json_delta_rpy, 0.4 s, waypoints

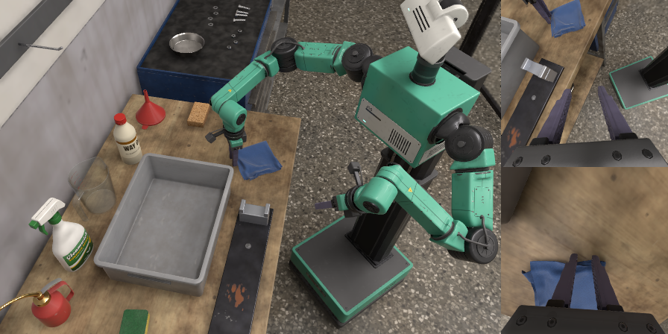R 444 -337 14, -1 -5 -100, -27 -96 5, 24. L 378 56 162, 1 -56 -83, -95 25 -18, 46. Camera 933 463 1116, -37 -52 -77, -83 56 2

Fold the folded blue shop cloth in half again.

{"right": {"position": {"x": -1.6, "y": 0.1, "z": 1.6}, "rotation": {"roll": -1.5, "pitch": -0.7, "yaw": 3.9}, "grip": 0.31}, "left": {"position": {"x": 0.4, "y": -0.8, "z": 0.0}}}
